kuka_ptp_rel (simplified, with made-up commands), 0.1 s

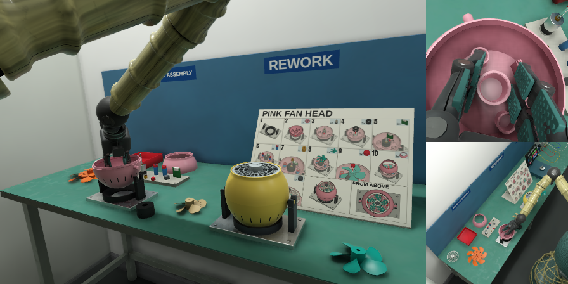R joints 114 20 55 119 61 31 62, 657 146 120, 34 50 -80, 83 -55 0, 39. Torso joints 626. Base. Camera 84 -605 366, 82 53 -21, 53 -85 -7

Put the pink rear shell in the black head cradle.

PTP_REL {A1 -0.62, A2 0.03, A3 -0.01, A4 -0.09, A5 -0.85, A6 0.14, A7 0.35}
GRIP(29.5)
